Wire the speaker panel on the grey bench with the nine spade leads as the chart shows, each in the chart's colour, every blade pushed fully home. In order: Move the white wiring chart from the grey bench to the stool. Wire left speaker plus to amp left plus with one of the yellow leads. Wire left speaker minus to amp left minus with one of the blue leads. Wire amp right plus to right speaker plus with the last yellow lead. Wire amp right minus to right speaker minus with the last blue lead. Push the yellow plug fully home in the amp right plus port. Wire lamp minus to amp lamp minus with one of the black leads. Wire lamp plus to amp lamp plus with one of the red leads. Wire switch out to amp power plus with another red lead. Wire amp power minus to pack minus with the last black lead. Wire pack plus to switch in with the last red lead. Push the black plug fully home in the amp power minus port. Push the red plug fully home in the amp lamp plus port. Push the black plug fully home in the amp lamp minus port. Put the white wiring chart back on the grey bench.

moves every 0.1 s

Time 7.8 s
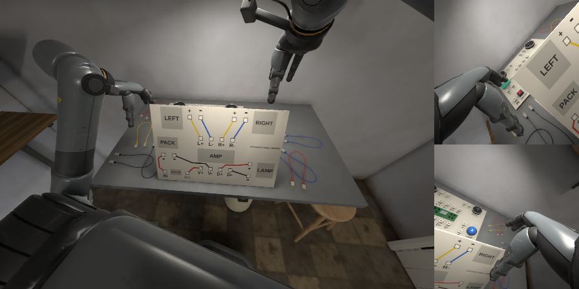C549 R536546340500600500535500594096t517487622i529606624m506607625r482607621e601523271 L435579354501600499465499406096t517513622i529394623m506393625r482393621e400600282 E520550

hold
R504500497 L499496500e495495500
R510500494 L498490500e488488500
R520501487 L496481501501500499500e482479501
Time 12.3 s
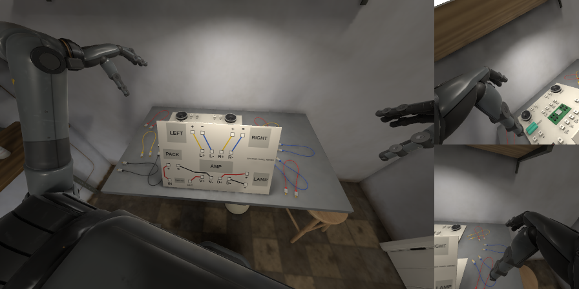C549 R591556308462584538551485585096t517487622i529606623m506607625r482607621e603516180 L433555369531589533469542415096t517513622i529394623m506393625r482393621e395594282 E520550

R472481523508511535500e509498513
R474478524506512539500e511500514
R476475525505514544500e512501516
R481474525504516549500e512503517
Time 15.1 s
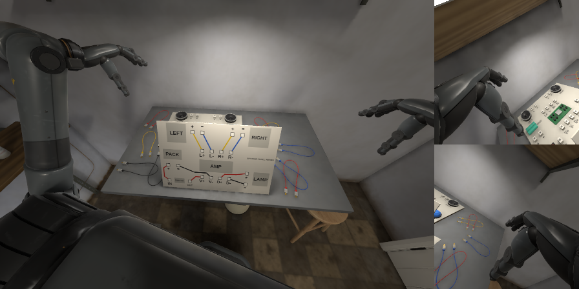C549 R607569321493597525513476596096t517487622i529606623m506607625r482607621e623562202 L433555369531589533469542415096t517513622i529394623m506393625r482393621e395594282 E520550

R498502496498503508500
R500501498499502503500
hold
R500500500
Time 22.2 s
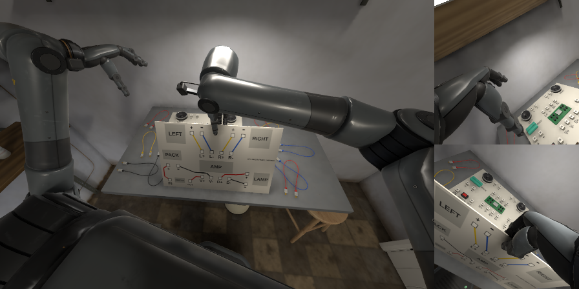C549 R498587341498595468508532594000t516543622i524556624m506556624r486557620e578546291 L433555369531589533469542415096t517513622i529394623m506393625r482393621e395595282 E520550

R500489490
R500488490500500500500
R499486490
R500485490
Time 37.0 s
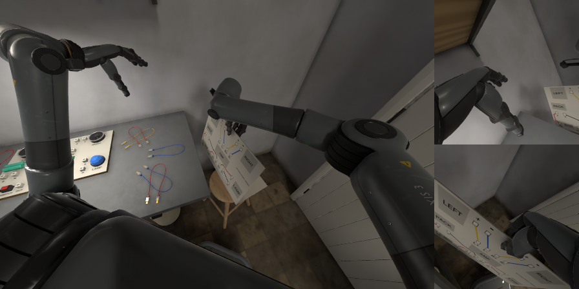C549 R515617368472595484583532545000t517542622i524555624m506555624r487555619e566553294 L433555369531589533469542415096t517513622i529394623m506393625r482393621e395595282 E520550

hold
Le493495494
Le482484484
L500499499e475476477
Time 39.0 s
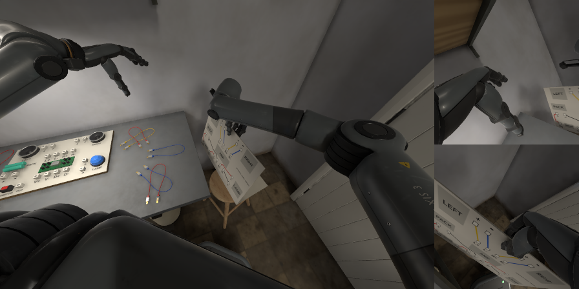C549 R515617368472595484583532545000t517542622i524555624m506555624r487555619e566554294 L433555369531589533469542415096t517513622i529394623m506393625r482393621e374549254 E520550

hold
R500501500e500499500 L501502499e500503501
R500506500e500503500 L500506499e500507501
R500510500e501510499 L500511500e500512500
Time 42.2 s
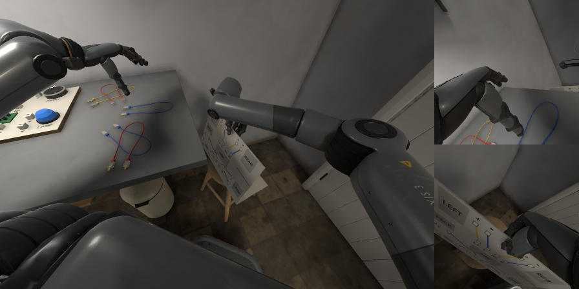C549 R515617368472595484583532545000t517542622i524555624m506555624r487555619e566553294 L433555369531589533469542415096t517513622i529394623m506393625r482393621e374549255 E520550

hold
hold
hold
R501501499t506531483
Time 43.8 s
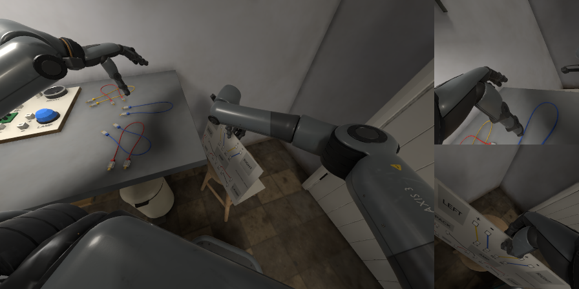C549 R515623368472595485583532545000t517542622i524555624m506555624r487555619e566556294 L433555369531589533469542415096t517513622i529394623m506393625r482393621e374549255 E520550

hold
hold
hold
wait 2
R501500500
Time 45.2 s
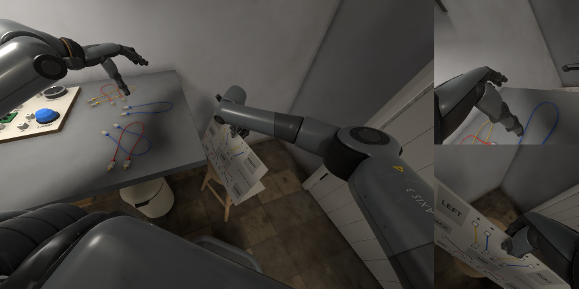C549 R521625371472595485583532546000t517542622i524555624m506555624r487555619e567557293 L433555369531589533469542415096t517513622i529394623m506393625r482393621e374549255 E520550

R508504505500500500500
R508504504
R507504504
R505503503
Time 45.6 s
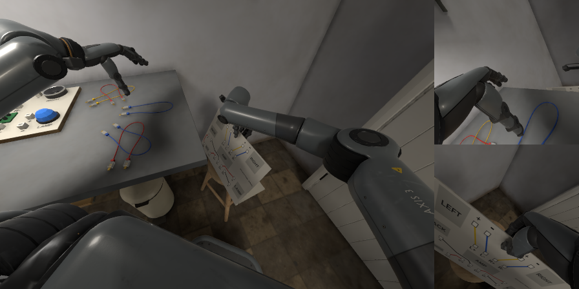C549 R524627373472595485583532546000t517542622i524555624m506555624r487556619e568558293 L433555369531589533469542415096t517513622i529394623m506393625r482393621e374549255 E520550

R502502501
R501501500
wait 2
Rt503516493i499488495m500494497r500498499
Rt499500500i500499500m500499500r500499500
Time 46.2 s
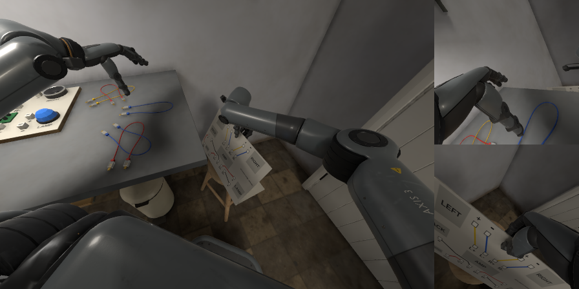C549 R525627373472595485583532546000t517542622i524556624m506555624r487556619e568559293 L433555369531589533469542415096t517513622i529394623m506393625r482393621e374549255 E520550

Rt500499500i500501500m500501500r500501500
Rt500499500i500502500m500502500r500502500
Rt500499499i500502499m500502499r500503500
Rt500498500i500502500m500503500r500503500
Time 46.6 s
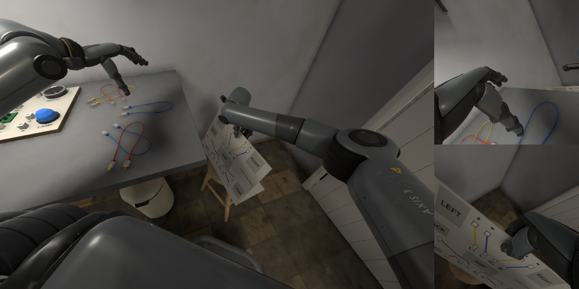C549 R525627373472595485583532546002t517539622i525558624m506558624r486559619e568559293 L433555369531589533469542415096t517513622i529394623m506393625r482393621e374549255 E520550

Rt500489500i501508500m500508500r499509501
R501498501t500483501i501513501m500513501r499512501
R502492502t500481501i502517500m500516500r499517501
R504485502t500485500i501513500m500513500r499513501
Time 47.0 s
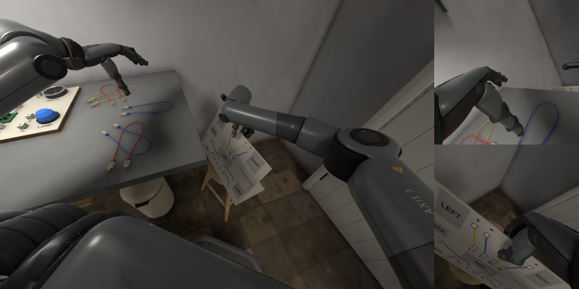C549 R526625374472595485583532546036t517521623i526573625m506573624r485574621e568558293 L433555369531589533469542415096t517513622i529394623m506393625r482393621e374549255 E520550

R506480503t500491500m500508500r499509500
R506479503499500500500r500503500
R505482503
R504487502r500499500
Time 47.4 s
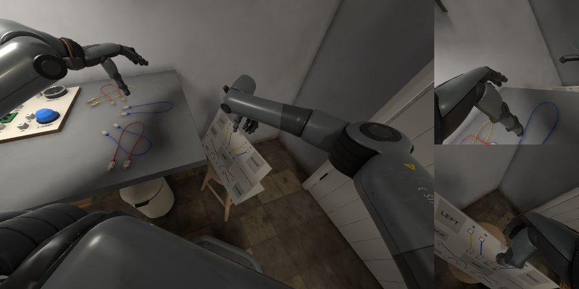C549 R528617375472595484583532545047t517515623i526578625m506578625r485579621e569555293 L433555369531589533469542415096t517513622i529394623m506393625r482393621e374549255 E520550

R502493501
hold
R500500500
hold
R500499500
R500497500e500494500 L500497500
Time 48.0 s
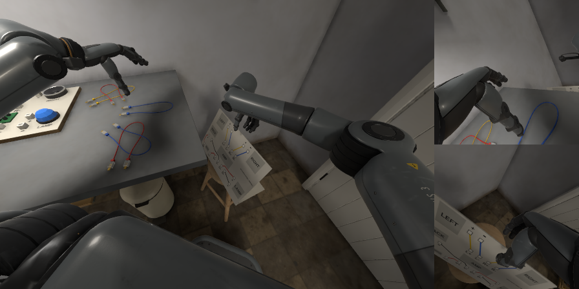C549 R528616375472595484583532545047t517515623i526578625m506578625r485579621e569554293 L433555369531589533469542415096t517513622i529394623m506393625r482393621e374549255 E520550

R500493500e500490500 L500493500e500493500
R500489500e500487500 L500488500e500489500
R500485499e500485499 L500485499e500486501
R500480500e500480499 L500480499e499481501
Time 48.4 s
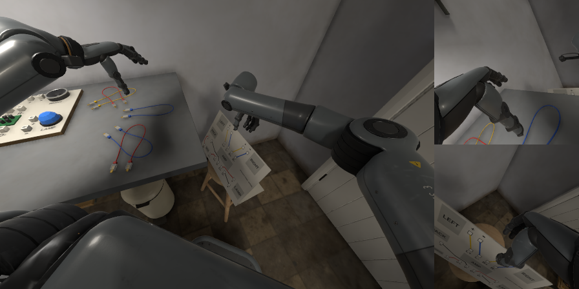C549 R528615375472595484583532545047t517515623i526578625m506578625r485579621e569552293 L433554369531589533469542415096t517513622i529394623m506393625r482393621e374549255 E520550

R501476500e500477500 L500476500e500477500
R500474499e501476500 L500473500e500476501
R500478500e501480499 L501477500e500480502
R500480500e500482500 L501481500e500482500
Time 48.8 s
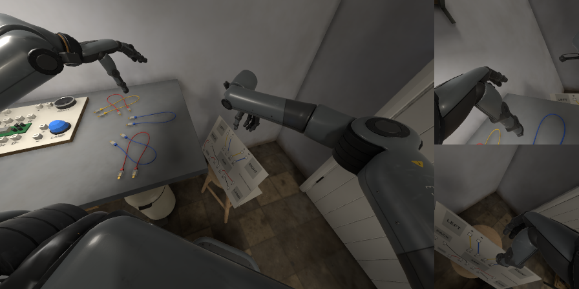C549 R528614375472595484583532546047t517515623i526578625m506578625r485579621e569551293 L433553369531589533469542415096t517513622i529394623m506393625r482393621e374548255 E520550

R500482500e500482500 L500483500e500483500
R500482500e500482500 L500483499e500483500
R500482500e500482500 L500482499e499482500
R500482500e500482500 L500482500e499481501
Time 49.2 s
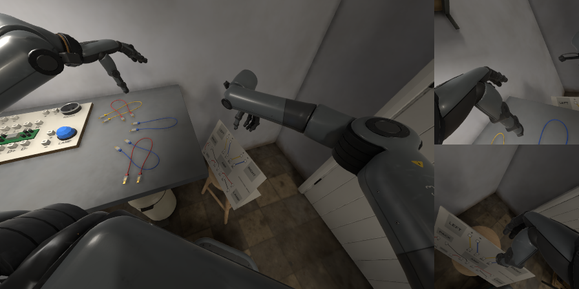C549 R528614375472595484583532545047t517515623i526578625m506578625r485579621e569552293 L433553369531589533469542415096t517513622i529394623m506393625r482393621e374549255 E520550

R500482500e500482500 L500482500e499482501
R500482500e500481500 L500481500e499482501
R500481500e500481499 L500481500e499481500
R501479500e501480499 L500480500e499479500
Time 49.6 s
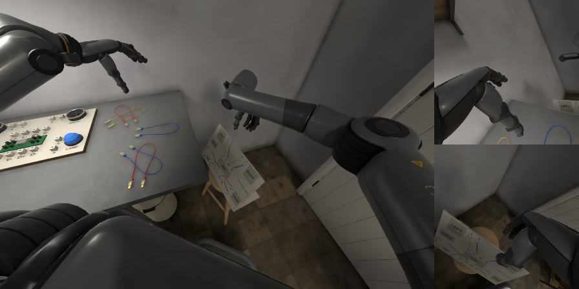C549 R528614375472595484583532545047t517515623i526578625m506578625r485579621e569552293 L433553369531589533469542415096t517513622i529394623m506393625r482393621e374549255 E520550

R501478500e501479499 L500478499e499478500
R500477500e500477500 L500477499e499477500
R500479499e500478500 L500479500e500478500
R500478500e500478500 L500478500e500478501
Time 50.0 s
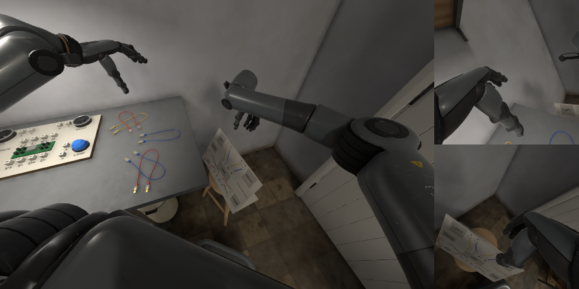C549 R528614375472595484583532545047t517515623i526578625m506578625r485579621e569551293 L433553369531589533469542415096t517513622i529394623m506393625r482393621e374548255 E520550

R500479500e500480500 L500479500e500479500
R500480500e500480500 L501480500e500480500
R500482499e500482500 L501482500e500482500
R500480500e500480500 L500480500e500481500
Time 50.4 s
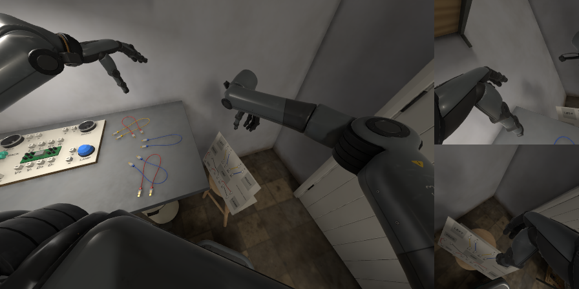C549 R528614375472595484583532545047t517515623i526578625m506578625r485579621e569551293 L433553369531589533469542415096t517513622i529394623m506393625r482393621e374548255 E520550

R500482500e500482500 L500482500e500482500
R500484500e500485500 L500484499e499484500
R500484500e500484500 L500484500e499484500
R500484500e500484500 L500484500e499484500
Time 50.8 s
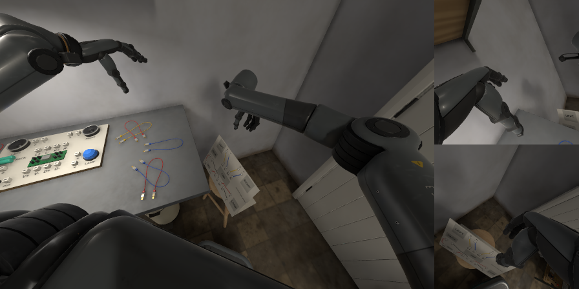C549 R528614375472595484583532545047t517515623i526578625m506578625r485579621e569551293 L433553369531589533469542415096t517513622i529394623m506393625r482393621e374548255 E520550

R501484500e501484499 L500484500e499483500
R500484500e500482499 L500483499e499481500
R500485500e499481500 L500484499e500480498
R500488499e500485500 L500488500e500484498
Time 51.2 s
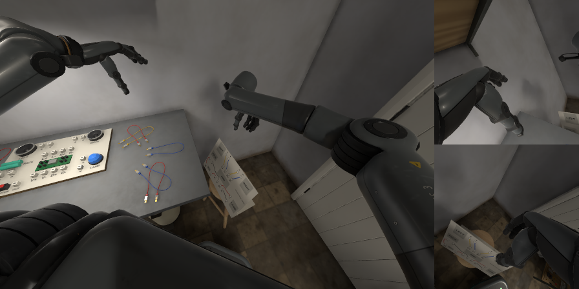C549 R528615375472595484583532546047t517515623i526578625m506578625r485579621e569552293 L433554369531589533469542415096t517513622i529394623m506393625r482393621e374549255 E520550

R500494499e500493500 L500494500e500492500
hold
hold
hold
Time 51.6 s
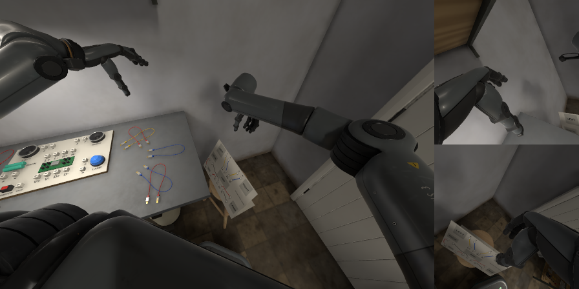C549 R528617375472595484583532545047t517515623i526578625m506578625r485579621e569553293 L433555369531589533469542415096t517513622i529394623m506393625r482393621e374550255 E520550

hold
hold
Re500501500 Le500509503
Le501522508
Le502530511
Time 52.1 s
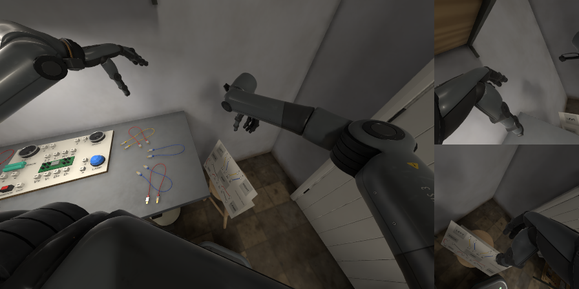C549 R528616375472595484583532545047t517515623i526578625m506578625r485579621e569553293 L433555369531589533469542415096t517513622i529394623m506393625r482393621e375554256 E520550

L499500500e504531513
R500499500 Le506533515
Le507532514
Le510532518
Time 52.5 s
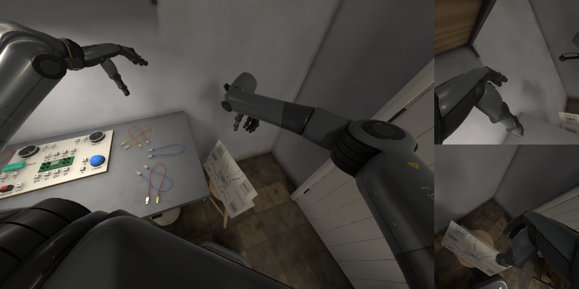C549 R528616375472595484583532545047t517515623i526578625m506578625r485579621e569553293 L433555369531589533468542415096t517513622i529394623m506393625r482393621e377568262 E520550

L500500500e512532518
Le514532519
L500501500500499500500e517531521
Le520530522
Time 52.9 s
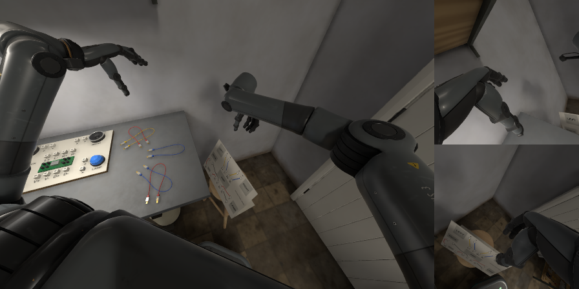C549 R528616375472595484583532545047t517515623i526578625m506578625r485579621e569553293 L433555369531589533469542415096t517513622i529394623m506393625r482393621e383582270 E520550

Le523529524
L500500499499500500500e524526525
Le517517517
hold
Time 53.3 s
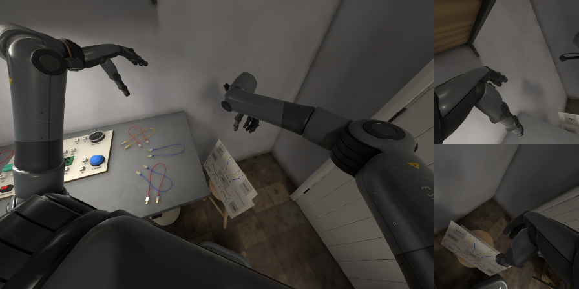C549 R528616375472595484583532545047t517515623i526578625m506578625r485579621e569553293 L433555369531589533469542415096t517513622i529394623m506393625r482393621e392592279 E520550

hold
hold
E493495
E472480
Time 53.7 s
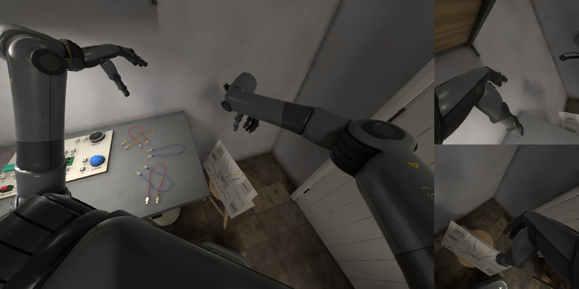C549 R527616375472595484583532546047t517515623i526578625m506578625r485579621e569553294 L432555369531589533469542415096t517513622i529394623m506393625r482393621e392593279 E520550

E444461
E426448
E429451
E453467
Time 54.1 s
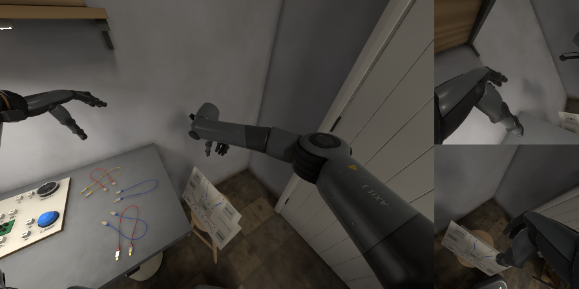C539 R490620376477595478568532566047t517515623i526578625m506578625r485579621e551557307 L399558345521589539492542410096t517513622i529394623m506393625r482393621e384596248 E505539

hold
hold
hold
hold
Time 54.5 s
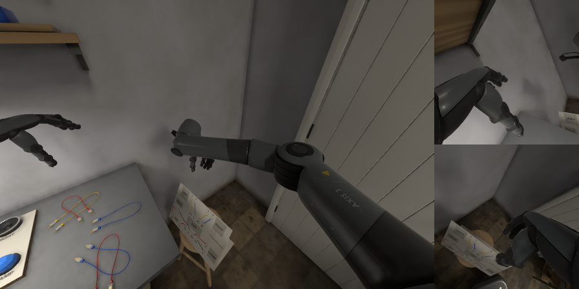C535 R478621374479595476563532571047t517515623i526578625m506578625r485579621e544558311 L390560336518589541500542409096t517513622i529394623m506393625r482393621e383597238 E500536

hold
hold
R502497500501497500500 L505504503499500500500
R505495499502493500500 L511509508498500500500
R508491498503488500500 L520515513497500500500
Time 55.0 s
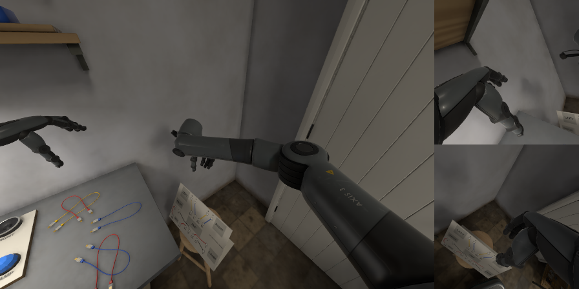C535 R479620374480595476559531574047t517515623i526578625m506578625r485579621e547557311 L392562338518590540500540409096t517513622i529394623m506393625r482393621e383597238 E500536

R511488498504483500500 L529521518495500500500
R514484498505479500500e531488501 L536527523494500500500
R516482497506476500500e535486500 L540532526493500500500
R516480496507475500500 L542534527493501500500
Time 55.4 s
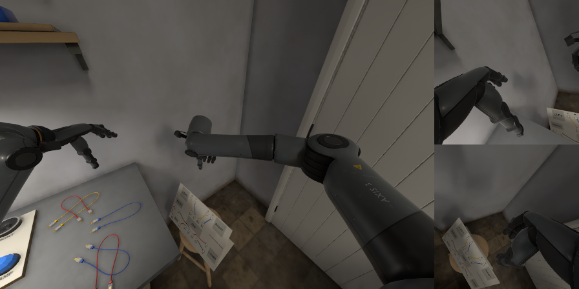C535 R485612372489597480530523593047t517515623i526578625m506578625r485579621e560553311 L409575348518594530499530405096t517513622i529394623m506393625r482393621e382595242 E500536

R516480496507475500500 L542534527493501500500
R517481496506475500500 L543534527492500500500
R517482496505475499500 L542533527493500500500e508500530
R516481496506475500500 L537530525494500500500
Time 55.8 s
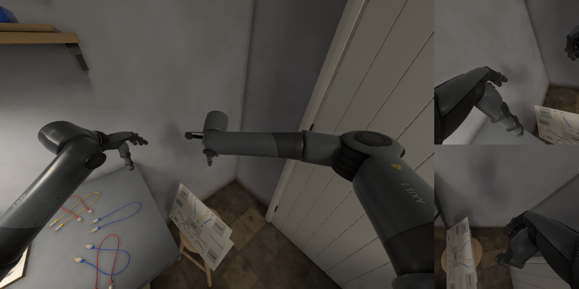C535 R492604371496599487493513599047t517515623i526578625m506578625r485579621e575549308 L426590359517597519499519402096t517513622i529394623m506393625r482393621e383594253 E500536

R516480497506475500500 L532526521495500500500
R517481496506474500500 L523519514496500500500
R516481496506475500500 L515511509
R514483496505478500500e523492487 L507505504
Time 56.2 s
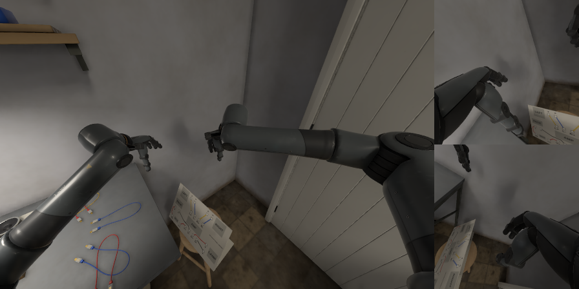C535 R499596370499600496457504590047t517515623i526578625m506578625r485579621e587547303 L435597364517598514499514401096t517513622i529394623m506393625r482393621e387595262 E500536

R512485496505481500500e517490489 L502501501500500499500
R509489498503486500500e512494492
R506494499502491500500
R503498500
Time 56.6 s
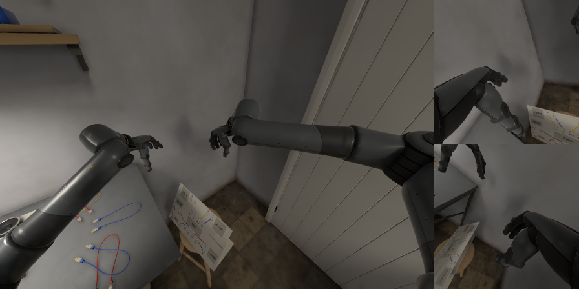C535 R503592369500600501441499581047t517515623i526578625m506578625r485579621e593544299 L435597364518597514499514401096t517513622i529394623m506393625r482393621e387595262 E500536

hold
hold
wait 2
Rt500497501i500504501m500496498r500499500
Rt500489502i501513502m500480488r501487496
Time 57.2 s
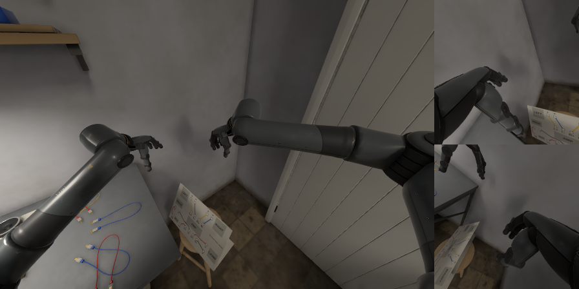C535 R503592369500600501441499581048t517514624i526579625m506577624r485578621e593544299 L435597364518597514499514401096t517513622i529394623m506393625r482393621e387595262 E500536

Rt500480500i502521500m500472473r502471480
Rt500477498i502521498m500473460r502464457
Rt500483497i501514497m500485468r501477454
Rr500492472
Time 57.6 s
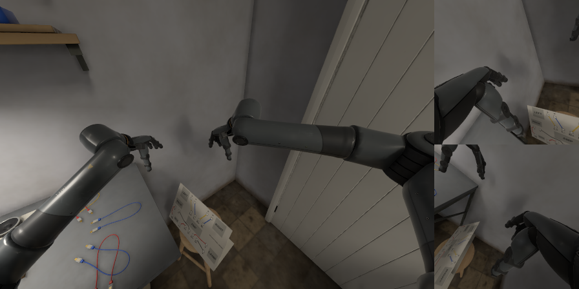C535 R503592369500600501441499581068t516490623i529603624m506545584r487540580e593544299 L435597364518597514499514401096t517513622i529394623m506393625r482393621e387595262 E500536

Rm500498493r500499491
Rm500500495r500500495
hold
Lr500502500
